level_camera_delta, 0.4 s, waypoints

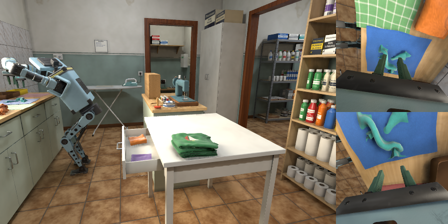R -1641 258 2123, 0 100 1, -97 1 -24, 47. L -1565 199 1920, -1 100 0, -97 -1 -24, 30. Base. Camera 1291, 0 25 97, 100 -1 0

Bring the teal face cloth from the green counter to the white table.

R487618489499501500500 L500500500 B500500500
